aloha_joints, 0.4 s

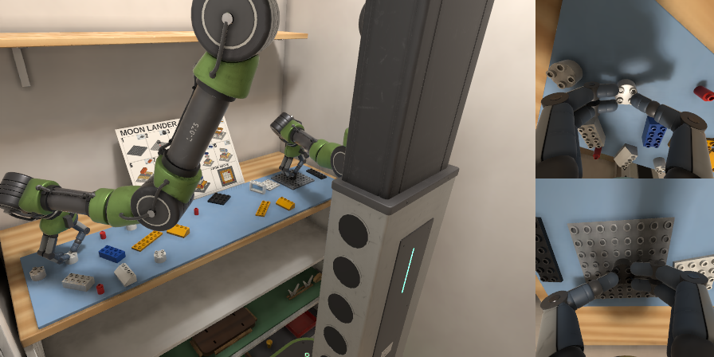R joints 6 3 95 -40 -90 -102, 487 -333 34, 1 -1 -100, -6 100 -1, 15, tips 0 -16 128, 12 15 131, -12 15 130. L joints 41 20 73 39 -102 79, 491 490 30, 0 0 -100, 43 -90 0, 14, tips 0 16 130, 12 -16 131, -12 -16 131. Torso joints 675. Base. Camera -393 564 626, 68 -59 -44, -64 -76 3
[0.719, 0.342, 1.274, 0.686, -1.782, 1.387, 0.11, 0.000, 0.016, 0.130, 0.012, -0.016, 0.131, -0.012, -0.016, 0.131, 0.102, 0.052, 1.665, -0.694, -1.570, -1.785, 0.12, 0.000, -0.016, 0.128, 0.012, 0.015, 0.131, -0.012, 0.015, 0.130, 0.675, 0.000, 0.000, 0.000]

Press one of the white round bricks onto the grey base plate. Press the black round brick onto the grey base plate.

[0.715, 0.344, 1.273, 0.684, -1.782, 1.391, 0.00, 0.000, 0.008, 0.125, 0.012, -0.011, 0.128, -0.012, -0.011, 0.128, 0.104, 0.053, 1.632, -0.688, -1.551, -1.773, 0.00, 0.000, -0.010, 0.126, 0.012, 0.009, 0.128, -0.012, 0.010, 0.129, 0.674, 0.000, 0.000, 0.000]
